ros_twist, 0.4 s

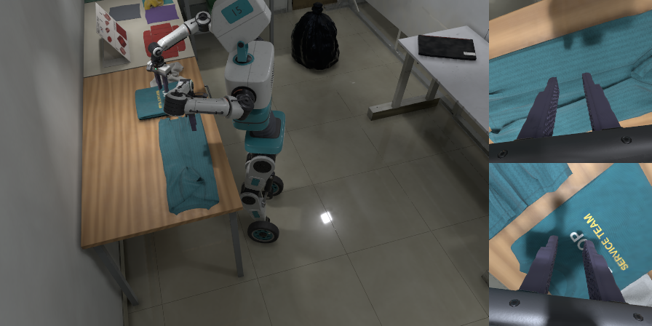R 574 -162 178, 5 -1 -100, 92 -40 5, 35. L 332 118 169, -1 1 -100, -22 98 1, 34. Base. Camera -207 1560 1580, 13 -65 -75, -99 -14 -5

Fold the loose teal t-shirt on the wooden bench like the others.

right_twist: {linear: {x: 0.067, y: 0.086, z: -0.053}, angular: {x: 0.02, y: 0.09, z: -0.40}}
right_gripper: {position: 0.040}
left_twist: {linear: {x: 0.008, y: -0.123, z: -0.058}, angular: {x: -0.01, y: 0.00, z: 0.27}}
left_gripper: {position: 0.040}
cmd_vel: {linear: {x: 0.000, y: 0.000}, angular: {z: 0.000}}
